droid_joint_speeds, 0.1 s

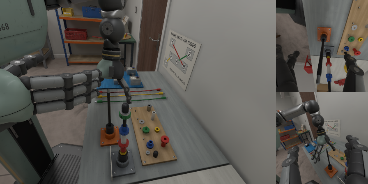R joints -17 40 40 139 -67 36 158, 368 -191 372, 30 95 -7, 94 -30 -12, 126, tips 0 -75 145, 23 74 147, 0 74 147, -23 74 147. L joints 103 17 -103 115 -63 6 25, 418 -42 196, 0 -23 -97, 96 27 -7, 126, tips 0 73 145, 23 -102 129, 0 -71 147, -23 -102 129. Torso joints 774. Base. Camera 531 -424 503, -3 83 -56, 99 9 9

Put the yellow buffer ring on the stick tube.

[-0.01, 0.00, 0.01, -0.02, -0.01, 0.02, -0.02, 0.00, 0.000, 0.000, 0.000, 0.000, 0.000, 0.000, 0.000, 0.000, 0.000, 0.000, 0.000, 0.000, -0.15, 0.49, -0.12, -0.07, 0.31, 0.00, -0.89, 0.14, 0.000, -0.035, 0.000, 0.000, 0.000, 0.000, 0.000, 0.029, 0.002, 0.000, 0.000, 0.000, 0.000, 0.000, 0.000, 0.00]
